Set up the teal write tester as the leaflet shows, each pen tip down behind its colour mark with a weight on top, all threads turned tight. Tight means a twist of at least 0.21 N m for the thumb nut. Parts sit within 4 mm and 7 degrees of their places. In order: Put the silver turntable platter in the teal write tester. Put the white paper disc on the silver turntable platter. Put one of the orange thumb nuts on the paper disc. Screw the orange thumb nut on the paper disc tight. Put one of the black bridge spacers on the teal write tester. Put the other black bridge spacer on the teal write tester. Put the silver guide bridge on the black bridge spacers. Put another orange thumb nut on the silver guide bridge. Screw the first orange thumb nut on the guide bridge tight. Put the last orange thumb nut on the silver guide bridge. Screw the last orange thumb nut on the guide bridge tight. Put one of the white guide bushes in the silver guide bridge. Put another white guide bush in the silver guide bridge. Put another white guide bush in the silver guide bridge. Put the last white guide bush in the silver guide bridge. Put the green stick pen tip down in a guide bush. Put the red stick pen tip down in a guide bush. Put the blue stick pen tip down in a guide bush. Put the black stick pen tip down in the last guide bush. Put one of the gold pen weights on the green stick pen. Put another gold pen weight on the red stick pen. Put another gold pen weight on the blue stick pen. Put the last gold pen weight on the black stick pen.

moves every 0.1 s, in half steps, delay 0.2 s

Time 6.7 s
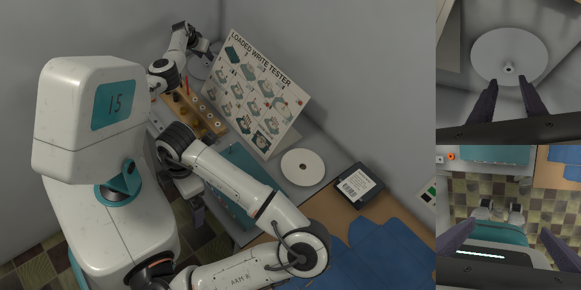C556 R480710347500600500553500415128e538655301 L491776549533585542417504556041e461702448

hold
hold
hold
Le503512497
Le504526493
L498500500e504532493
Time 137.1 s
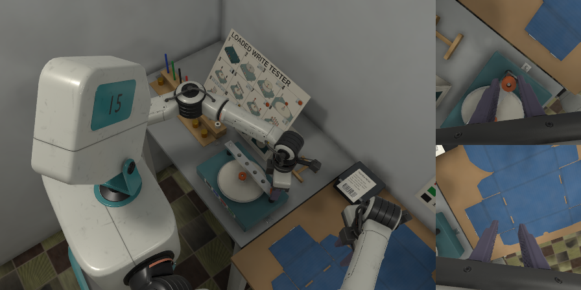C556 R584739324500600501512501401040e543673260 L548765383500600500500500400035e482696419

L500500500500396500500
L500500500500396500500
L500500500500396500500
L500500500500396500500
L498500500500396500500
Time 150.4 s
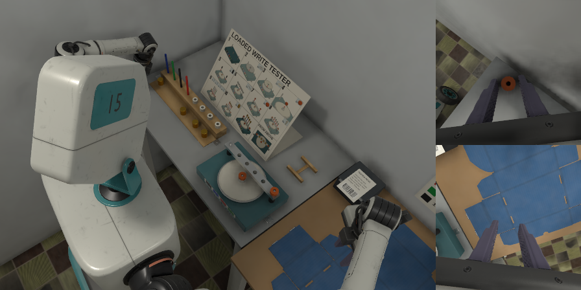C556 R584739324500600501512501401040e543673260 L413789516463593506514499599027e386700463

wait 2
L500490500
L503476497
L515456487500496500500
L528438476500488498500
L544432461500482498500
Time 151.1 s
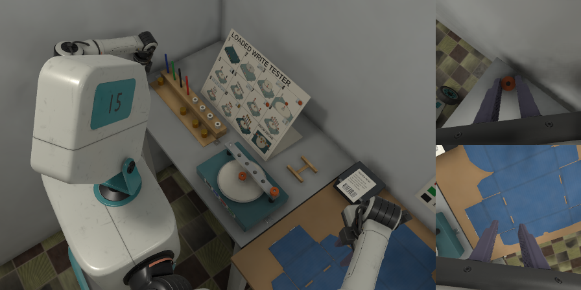C556 R584739324500600501512501401040e543673260 L413786515463593506514499599027e385699463

L557434449500478498500
L567442441498478498500
Re500500502 L572450436498476498500e529484509
L577462433498476498500
L579472432498476498500
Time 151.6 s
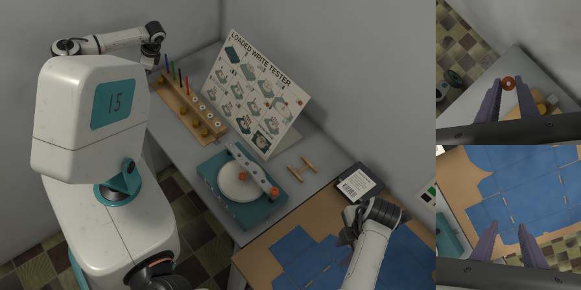C556 R584739324500600501512501401040e543673260 L428768502466594500496498600027e388696464

L580482430498476498500
L580486430498476498500
L582486430498476498500
L582486430498476500500
L582486428500476500500e559488503
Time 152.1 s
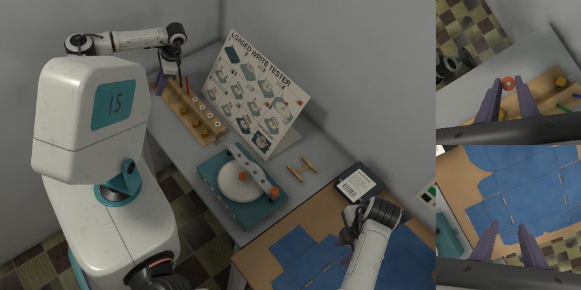C556 R584739324500600501512501401040e543673260 L450762484468595492474499596027e401694466

L580488428500476500500e564486500
L580486430498476500500e562490498
L582486430498476500500e567492495
L582486430498476500500
L582486430498476500500
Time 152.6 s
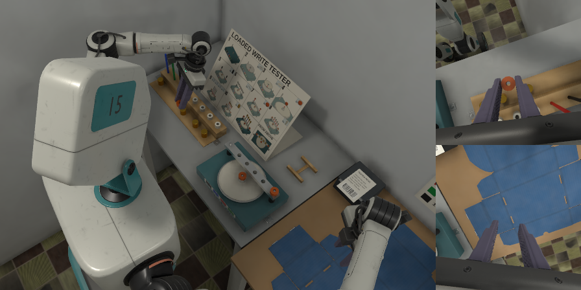C556 R584739324500600501512501401040e543672260 L472758464470594485453499588027e419691466

L582486430498478500500
L580486430498478500500
L580486430498476502500
L582486430498476502500
L579486432500478502500
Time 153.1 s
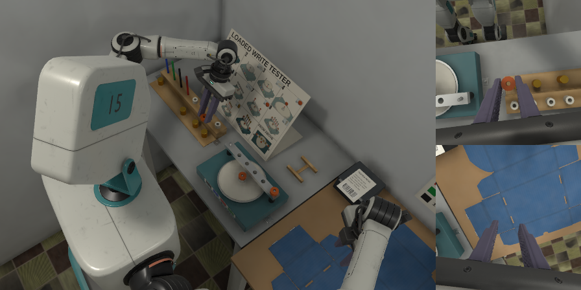C556 R584739324500600500512500401040e543673260 L494754445474594477435500576027e439690461

L571486438500480502500
L551490454498484502500
L531494472498490500500
L515498489
L505500497
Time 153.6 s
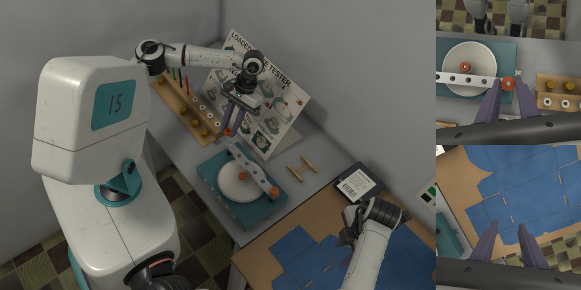C556 R584739324500600501512501401040e543673260 L512751429476593471422499563027e454690453

hold
L500500500
hold
L500508500
L500520500
L498536502
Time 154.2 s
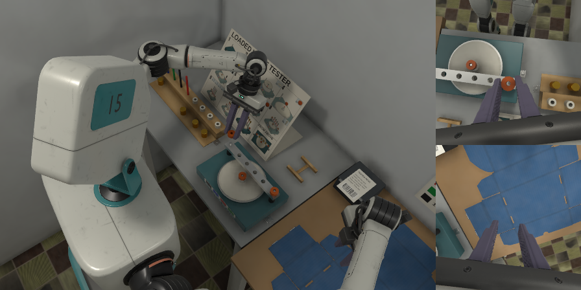C556 R584739324500600501512501401040e543673260 L513751428477593471421500562027e454690453

L498546502
L500544502
L500536500
L500524500
L500514500
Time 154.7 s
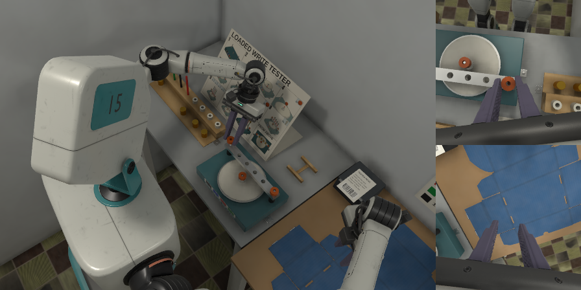C556 R584739324500600501512501401040e543673260 L513762428477593471421500562027e454695453

hold
hold
L500500502500500500510
L500500502500500500508
hold
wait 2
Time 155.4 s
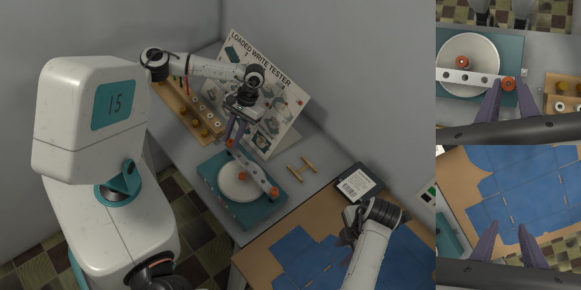C556 R584739324500600501512501401040e543673260 L513764428477593471421500562027e454696454

hold
L500500498
L500500498502500498500e496488501
L500502498507500495500e491484504
L502500500513500489500
L502500502518500486500
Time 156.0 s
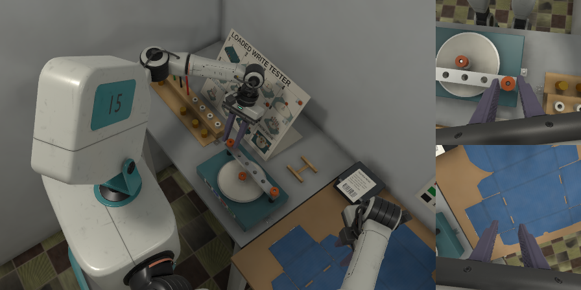C556 R584739324500600501512501401040e543673260 L513764428478593472421499562035e453694454

L500500502522500483500
L500500502525500481500
L500500500522500483500
L500500500518500484500
L500502500513500489500
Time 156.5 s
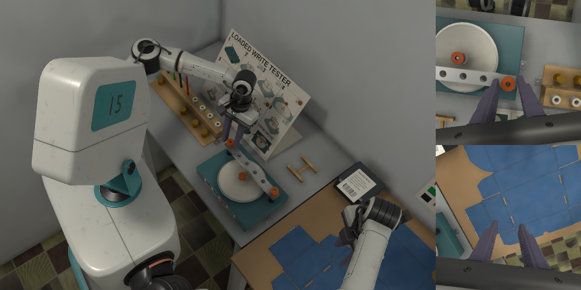C556 R584739324500600501512501401040e543673260 L513764429492599491421499562035e447689457

L500504500508494494500
L502504500504462499500
L500502500502428500500
L500500500500414500500
L500500500500412500500
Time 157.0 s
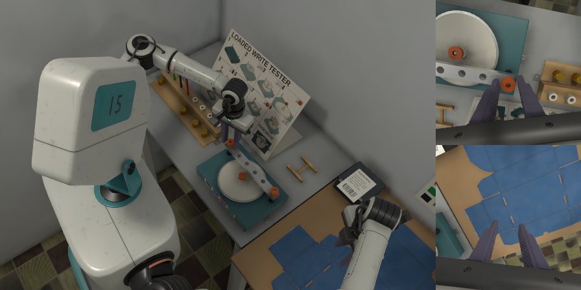C556 R584739324500600501512501401040e543673260 L513764429500600501411499545035e445688458

L500500500500412500500
L500500500500410500500
L500500500500410500500
L500500500500418500500
L500500500500448500500
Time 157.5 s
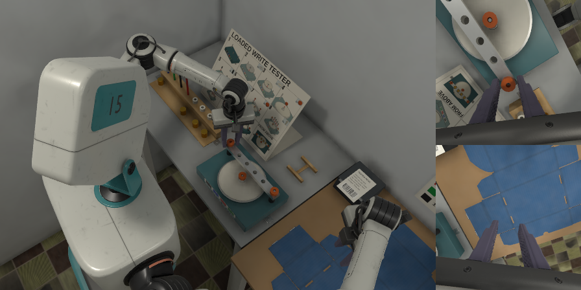C556 R584739324500600501512501401040e543673260 L513764429500600500407500464035e445687458

hold
hold
L500498500500500500465
hold
L500500500
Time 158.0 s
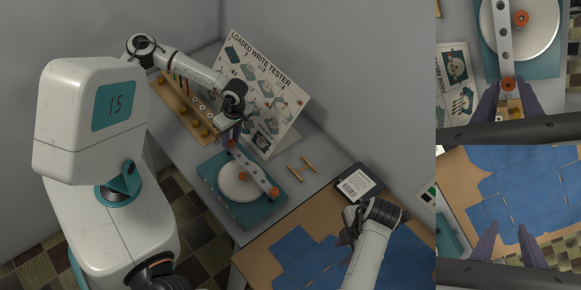C556 R584739324500600501512501401040e543673260 L513764429500600500423500437035e445687458

hold
hold
hold
L500500500500508500500
L500500500500548500500e500496500
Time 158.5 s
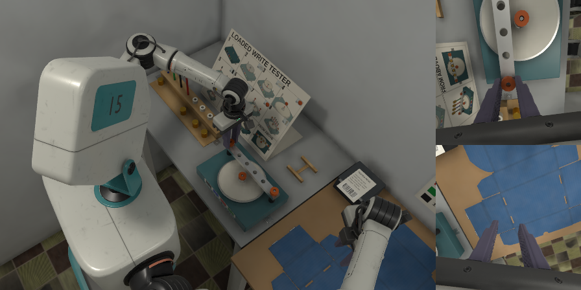C556 R584739324500600501512501401040e543673260 L513764429500600500423500437026e445687458

L500500500500588500500
L500500500500606500500
L500500500500610500500
L500500500500612500500
L500500500500610500500
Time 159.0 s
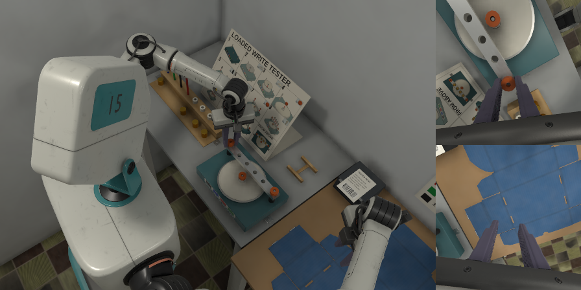C556 R584739324500600501512501401040e543673260 L513764429500600500400500497026e445688458

L500500500500610500500e498502502
L500500500500612500500
L500500500500612500500
L500502500500610500500
L500502500500610500500
